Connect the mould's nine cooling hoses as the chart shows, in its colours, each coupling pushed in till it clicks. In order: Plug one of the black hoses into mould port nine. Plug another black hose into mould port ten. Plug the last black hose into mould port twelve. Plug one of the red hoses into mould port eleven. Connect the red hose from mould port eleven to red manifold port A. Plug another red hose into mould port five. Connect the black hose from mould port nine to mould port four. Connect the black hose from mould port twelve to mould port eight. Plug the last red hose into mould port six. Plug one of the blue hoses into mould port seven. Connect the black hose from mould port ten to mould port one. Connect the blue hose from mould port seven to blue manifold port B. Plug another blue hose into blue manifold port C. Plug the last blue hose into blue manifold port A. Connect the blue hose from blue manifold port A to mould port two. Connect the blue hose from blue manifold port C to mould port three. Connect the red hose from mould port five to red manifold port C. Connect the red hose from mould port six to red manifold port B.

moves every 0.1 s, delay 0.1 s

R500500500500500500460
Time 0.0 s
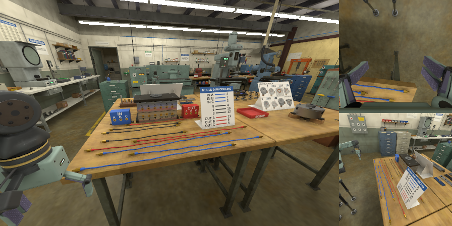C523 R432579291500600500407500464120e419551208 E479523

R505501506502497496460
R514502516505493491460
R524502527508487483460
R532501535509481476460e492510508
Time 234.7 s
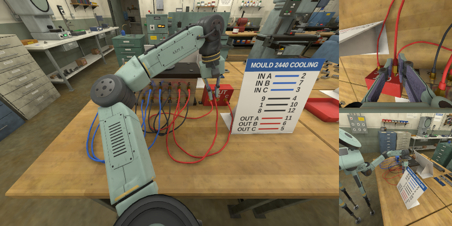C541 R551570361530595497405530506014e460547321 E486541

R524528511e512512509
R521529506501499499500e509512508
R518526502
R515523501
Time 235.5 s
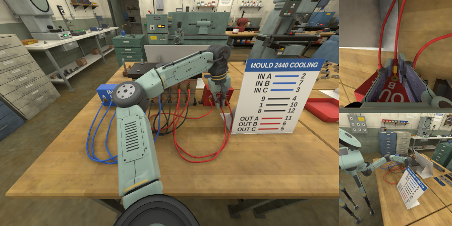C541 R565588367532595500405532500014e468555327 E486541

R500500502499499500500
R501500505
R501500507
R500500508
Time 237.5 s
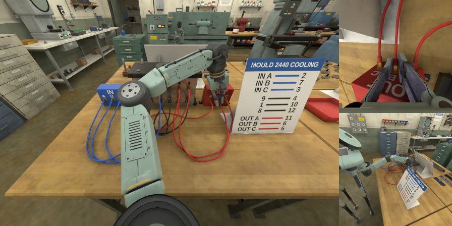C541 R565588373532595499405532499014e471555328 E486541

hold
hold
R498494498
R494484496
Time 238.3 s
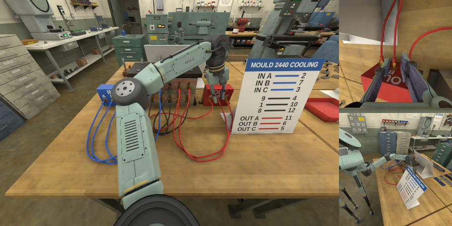C541 R561578370532595499405532499026e468550326 E486541

R468468479502499506500
R465470477503499507500e481477480
R462474478503500508519e479478478
R459478480503500508500e478483478
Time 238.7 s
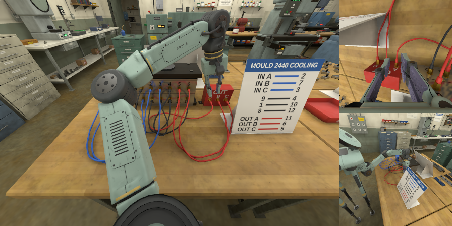C541 R548565362525597504403525499026e460541318 E486541

R455482483502500507500e475488478
R451486485502500507500e473491477
R450489488503500507500e473494476
R450491489503500507500e474497476
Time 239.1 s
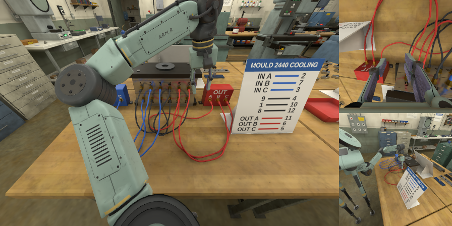C541 R529557354515598508401515500045e449536308 E486541

R450491489502500507500e475498476
R450492489502499507500
R458493491502499507500
R467495493501500505500
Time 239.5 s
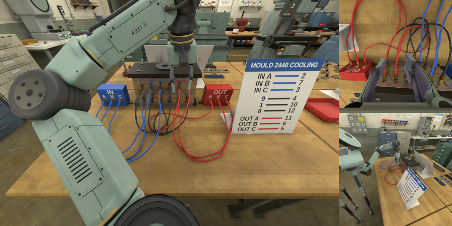C541 R508553349506599513400506500045e438535298 E486541

R479497496501500503500
R490499498500500502500
R498500500
hold
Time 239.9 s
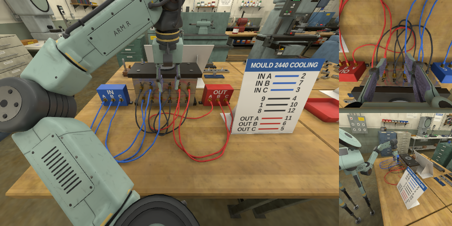C541 R499551347501599515400501500045e434536293 E486541

hold
hold
R500500500500500500540
R500500500500500500540
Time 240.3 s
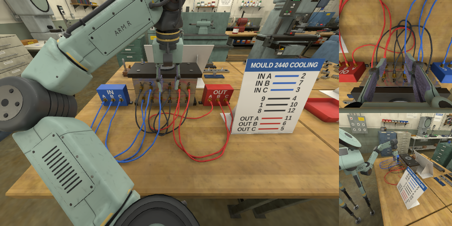C541 R499551347500599514400500500045e434536293 E486541

R500500500500500500540
R500500500500500500540
R500500500500500500540
R500500500500500500540
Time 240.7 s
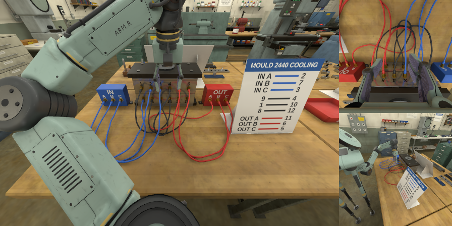C541 R499551347500599514400500500069e434536293 E486541

R500500500500500500540
R500500500500500500538
hold
hold
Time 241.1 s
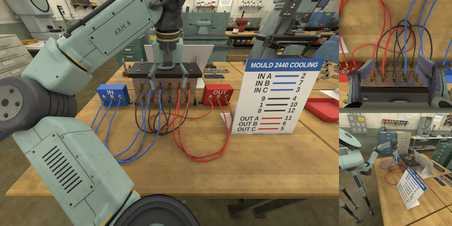C541 R499551347500599514400500500104e434536293 E486541

hold
hold
hold
hold
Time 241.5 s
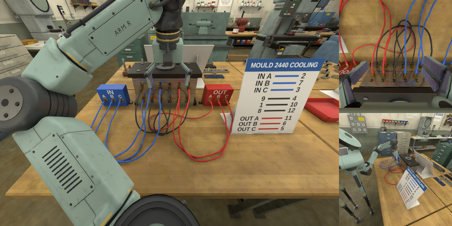C541 R499551347500599514400500500120e434536293 E486541

hold
hold
hold
hold
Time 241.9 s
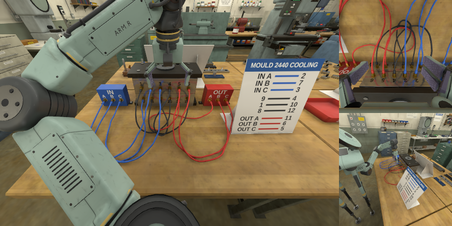C541 R499551347500599514400500500120e434536293 E486541

hold
hold
hold
hold
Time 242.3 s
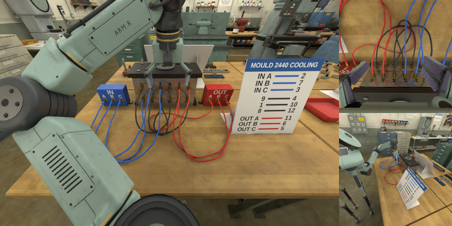C541 R499551347500599514400500500120e434536293 E486541

done
